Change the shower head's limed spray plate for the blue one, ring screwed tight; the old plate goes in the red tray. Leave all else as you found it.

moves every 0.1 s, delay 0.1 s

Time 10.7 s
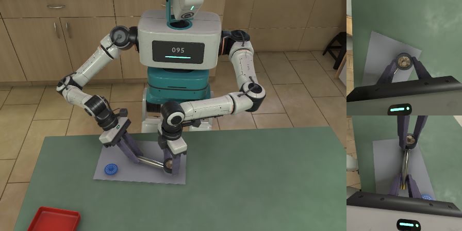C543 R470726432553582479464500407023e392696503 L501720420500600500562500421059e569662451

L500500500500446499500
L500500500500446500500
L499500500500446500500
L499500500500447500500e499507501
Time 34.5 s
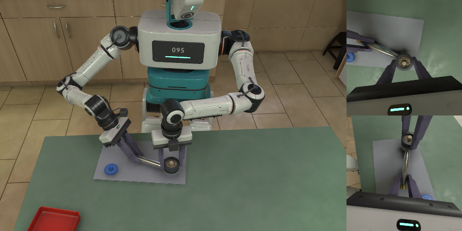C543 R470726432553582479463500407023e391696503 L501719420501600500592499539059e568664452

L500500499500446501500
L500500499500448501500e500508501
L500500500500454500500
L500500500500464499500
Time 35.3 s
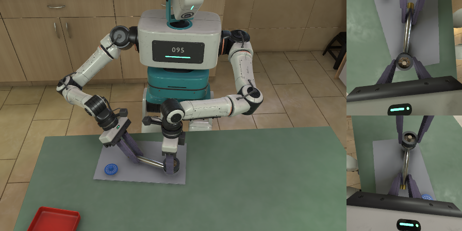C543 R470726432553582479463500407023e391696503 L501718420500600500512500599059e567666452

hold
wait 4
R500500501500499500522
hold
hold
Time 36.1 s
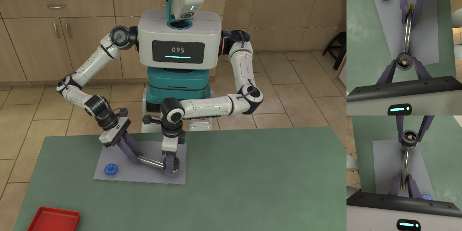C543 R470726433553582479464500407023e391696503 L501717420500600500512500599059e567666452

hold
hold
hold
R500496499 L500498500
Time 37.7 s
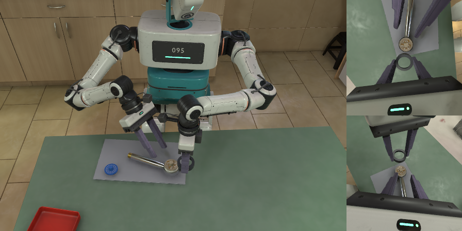C543 R495704421545580460434500425045e410692479 L517710414500600500512500599059e579660452

R526502489499511499500 L523500491
R516505492499507499500 L519499493
R507505496 L513500495
R502504499 L507500497
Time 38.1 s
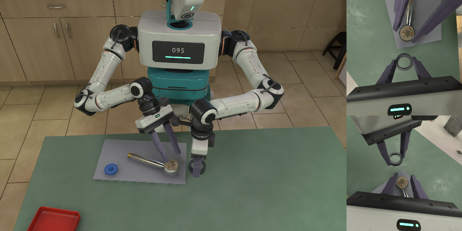C543 R503705418541579454426500433045e418693476 L525710411500600500512500599059e585660453

L503500498
hold
hold
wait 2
R500504501500500500497
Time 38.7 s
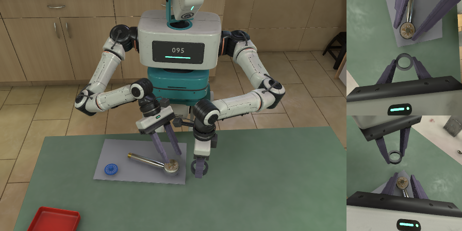C543 R503706418541579454426500433045e418693476 L526710410500600500512500599059e585660453

R500508502500500500490
R500513502e500510507
R500516502500500500487
R500516501
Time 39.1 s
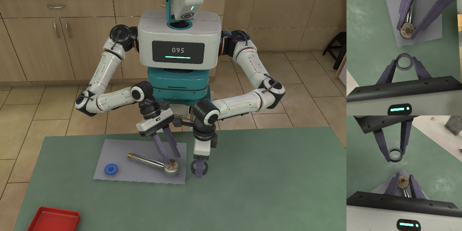C543 R503711419541579454426500433031e417696478 L526710410500600500512500599059e585660453

R499514501
R500511500
R500507500
hold
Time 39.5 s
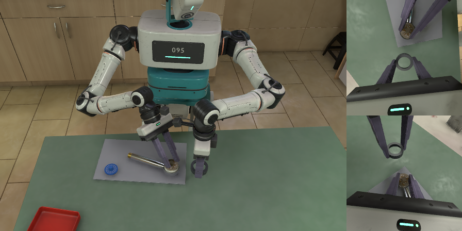C543 R503716419541579454426500433031e417698480 L526710410500600500512500599059e585660453

hold
R500500500500500500469
hold
hold
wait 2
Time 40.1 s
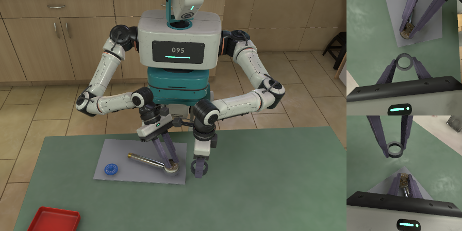C543 R503716419541579454426500433015e417698481 L526710410500600500512500599059e585660453

hold
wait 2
R501497500
R500494500
R497488498500501500500
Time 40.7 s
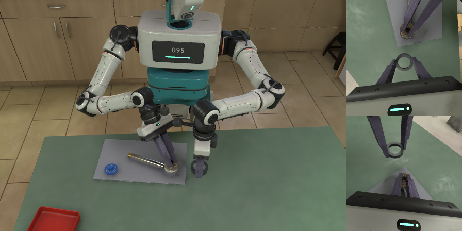C543 R503715419541579454426500433015e417698480 L526710410500600500512500599059e585660453

R492484495500503500500
R481485488500506500500
R470490481500508500500
R461495475500511500500
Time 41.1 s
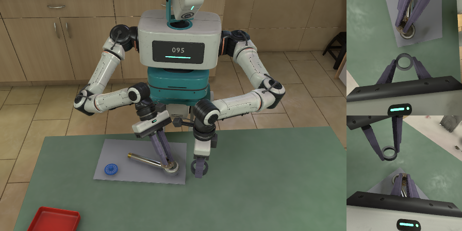C543 R495709414537579451421500439015e414695479 L526710410500600500512500599059e585660453

R456499472500513500500
R453501471500514500500
R453501471500514500500
R454501471499513500500
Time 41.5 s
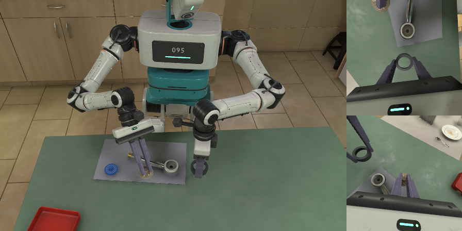C543 R475709401527579445410501456015e408692482 L526710410500600500512500599059e585660453

R454501472499513501500
R453500472499514501500
R453500472500514500500
R453501472500514500500
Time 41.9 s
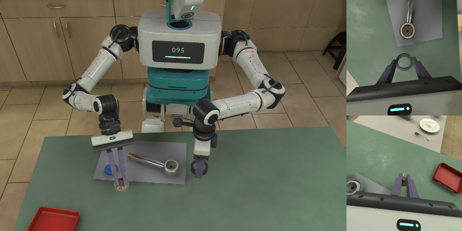C543 R455709389516579441403500475015e404690483 L526710410500600500512500599059e585660453

R454500472499514500500
R454500472499514501500
R454501472500513501500
R454500472500513500500
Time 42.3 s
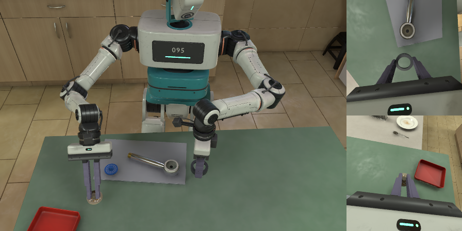C543 R435710377503579439400500495015e404686481 L526710410500600500512500599059e585660453

R454500473499514500500
R455501474499514501500
R457502475499512501500
R466504479499510501500
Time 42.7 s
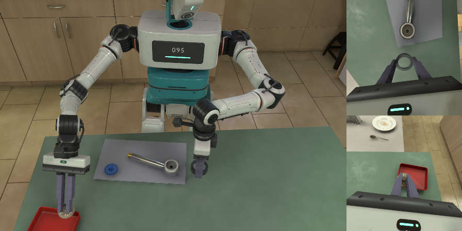C543 R417710367492579440401500513015e406682477 L526710410500600500512500599059e585660453

R475507485499507501500
R487508492499504501500
R496507497
hold
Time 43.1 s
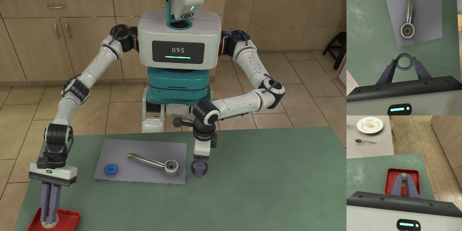C543 R408713361486579440402500522015e409679474 L526710410500600500512500599059e585660453

hold
R500500500
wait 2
R500503500
R500508500
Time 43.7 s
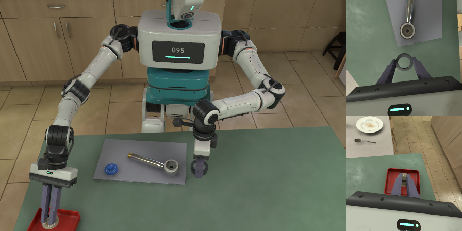C543 R408714361486579440402500522015e409679474 L526710410500600500512500599059e585660453

R500514500e503508501
R501517500e504510501
R501517500
R500514500
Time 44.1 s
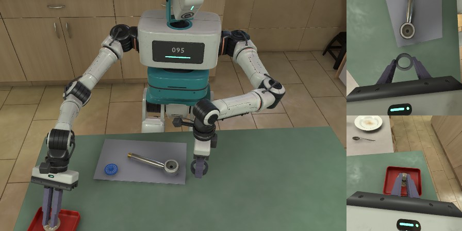C543 R408719361486579440402500522015e410682475 L526710410500600500512500599059e585660453

R500510500
R500506500
hold
hold
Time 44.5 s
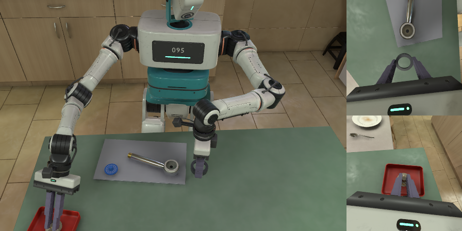C543 R408724361486579440402500522015e410684475 L526710410500600500512500599059e585660453

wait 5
R500499499500500500519
hold
R500500500
hold
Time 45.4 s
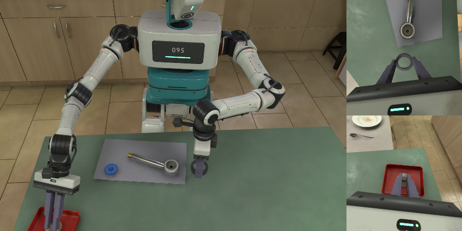C543 R408724361486579440402500522015e410684475 L526710410500600500512500599059e585660453

hold
hold
hold
hold
R500493500
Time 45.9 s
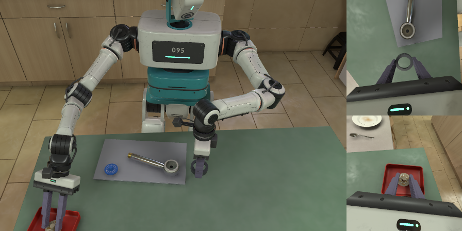C543 R408724361486579440402500522034e410684475 L526710410500600500512500599059e585660453

R501485501
R503476504500499500500
R506473510501497500503
R514478521501492500500
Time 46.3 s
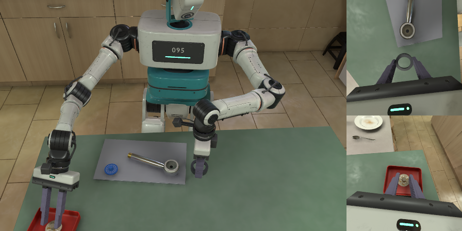C543 R409718362487579440402500521034e409682475 L526710410500600500512500599059e585660453

R522487532501487499505
R528495541502484499500
R531498546502483500507
R532501548502482500500
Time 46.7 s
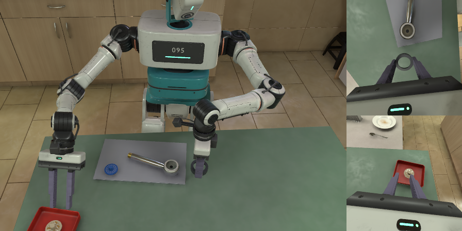C543 R419710377499579439400499501041e397686486 L526710410500600500512500599059e585660453

R532501548502482500500
R532501548502482500500e484507525
R532501549503482499504
R532501548503482499500
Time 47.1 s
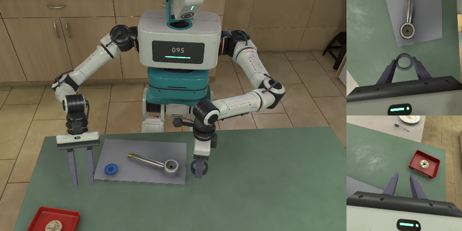C543 R432710398514580442403499475045e389688498 L526710410500600500512500599059e585660453

R530501546502483500500
R525504538502485500500
R518506528502489499500
R511507516502494499500
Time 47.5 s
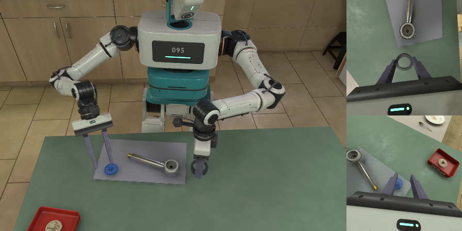C543 R444711416526582448411499454045e385688505 L526710410500600500512500599059e585660453

R504506506
R501504501
hold
hold
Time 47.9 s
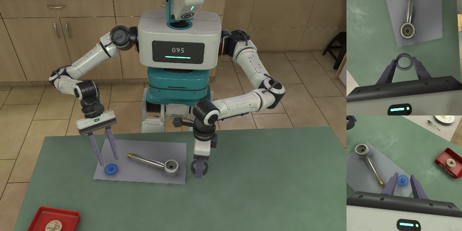C543 R446713418528582450413500451045e385689506 L526710410500600500512500599059e585660453

hold
hold
R501504500500499500497
R501508499
R501513499
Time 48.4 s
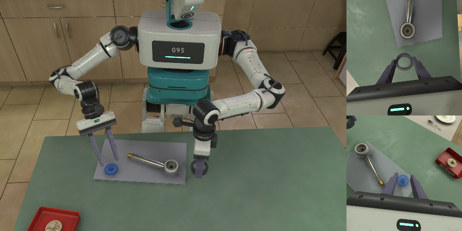C543 R446715418528582450413500450045e385689507 L526710410500600500512500599059e585660453

R502516499
R501516499499501500489
R500514500500501500488
R500510500500500500500
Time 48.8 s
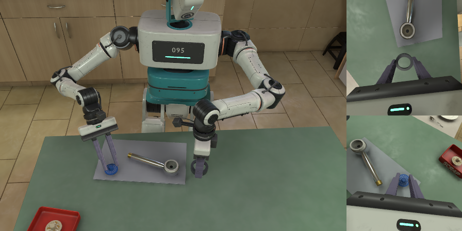C543 R446722418528582450413500451030e385691509 L526710410500600500512500599059e585660453

R501507500
hold
hold
R499500500500500500470
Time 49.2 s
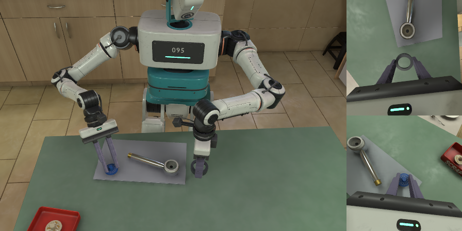C543 R447723418528582450413500451030e385692509 L526710410500600500512500599059e585660453

hold
hold
R500500500
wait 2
R500494500
R501487500
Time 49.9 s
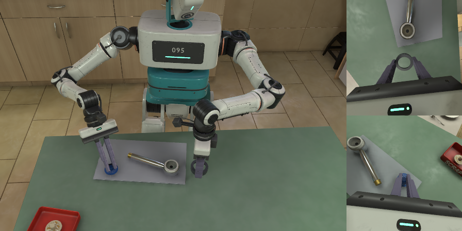C543 R446723418528582450413500451015e385692509 L526710410500600500512500599059e585660453

R503478500
R508474500
R519478500
R530486500
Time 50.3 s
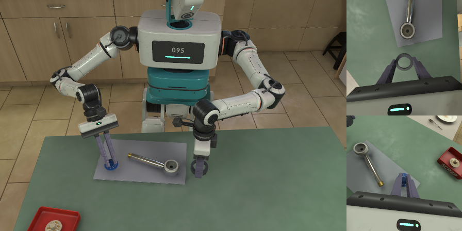C543 R449714418528582450413500451015e387690503 L526710410500600500512500599059e585660453

R538493500
R543497500
R546499500
R546499500
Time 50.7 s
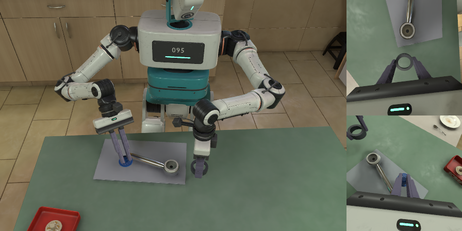C543 R466711418528582450413500451015e397693491 L526710410500600500512500599059e585660453

R543499500
R539499500
R530500501
R520500500
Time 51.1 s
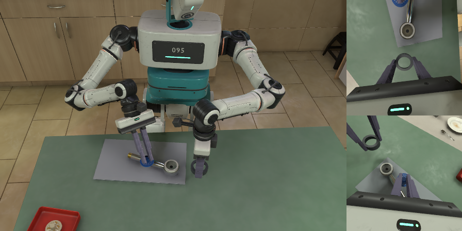C543 R484711418528582450413500451015e409694482 L526710410500600500512500599059e585660453

R510500500
hold
hold
hold
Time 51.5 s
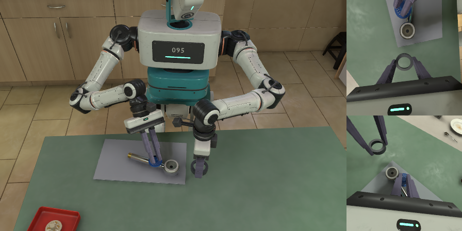C543 R488711418528582450413500451015e411694481 L526710410500600500512500599059e585660453

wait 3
R504500500
R510501500
R518501500
R524501501
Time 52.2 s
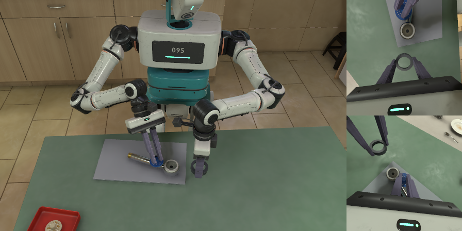C543 R491711418528582450413500451015e414694479 L526710410500600500512500599059e585660453

R525502501e522504491
R522503500
R516504500
R509504500
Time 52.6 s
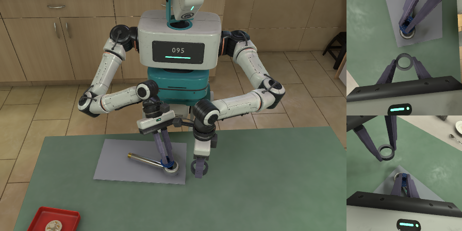C543 R501712418528582450413500451015e422696475 L526710410500600500512500599059e585660453

R504506500
R501507500
R500507500
R500506500
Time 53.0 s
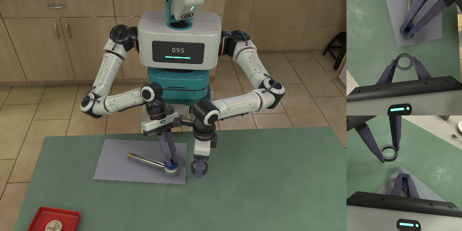C543 R502714418528582450413500451015e423697476 L526710410500600500512500599059e585660453

R500504500
R500502500
hold
hold
hold
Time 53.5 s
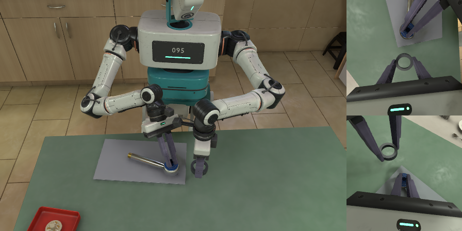C543 R502716418528582450413500451015e422697477 L526710410500600500512500599059e585660453

R500501501500500500517
hold
R500501500
hold
hold
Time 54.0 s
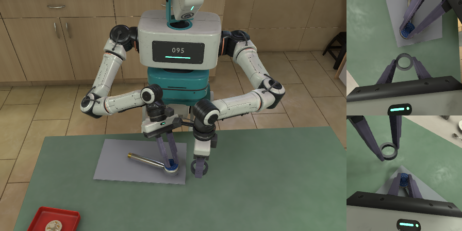C543 R502716418528582450413500451032e422697477 L526710410500600500512500599059e585660453

hold
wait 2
R499494500 L498500501
R498488501500499500505 L494500503
R493484503500496500500 L489500505
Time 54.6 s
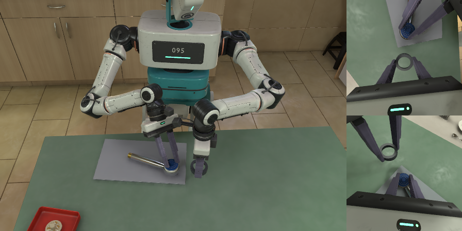C543 R502714419529582450413500450032e422696476 L525710411500600500512500599059e584660453

R486484506500492500514 L486500506
R477490510500488500500 L484500507
R471496512500485500521 L483500507
R468499513500483500500 L483500507
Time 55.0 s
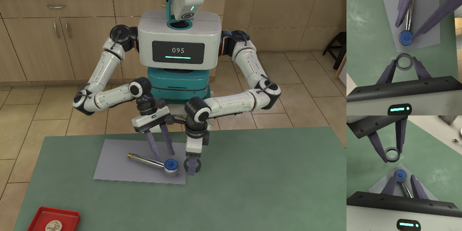C543 R493709423536582455423500437056e411694480 L518710414500600500512500599059e580660452

R467500514500482500509 L482500507
R467501515501482500500 L483500507
R467501515501482500509 L483500507
R467501514500482500500 L483500507
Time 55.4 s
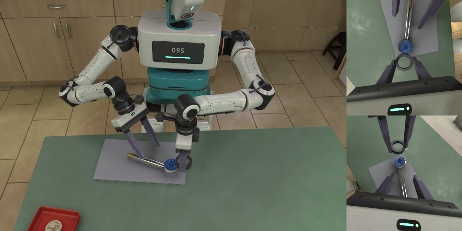C543 R478709429547582467443500418074e396691492 L510710417500600500512500599059e575660452

R467501514500483500506e479495524 L482500508
R472503512500486500500 L483500507
R479506509501489500500 L485500506
R488508505501494501500 L489500505500500501500
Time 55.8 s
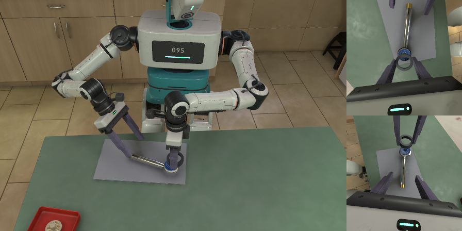C543 R466710434554581478462500408080e388690501 L503710420500600500512500599059e569659451

R495507502500498501500 L493500503
R499504501 L496500502
hold
R500500500500500500500 L500500500
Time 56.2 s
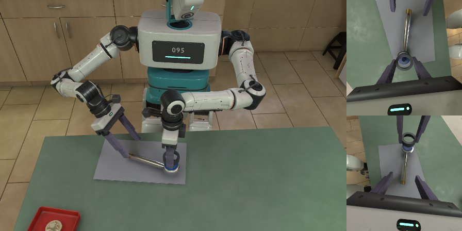C543 R465712435553582479464500407080e387690502 L501710421499600500512500599059e568660451

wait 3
R501504499500500500494 L500501500
R501509499500500500481 L500503500
R502515499 L500505500
R503518499501500500482 L500506500
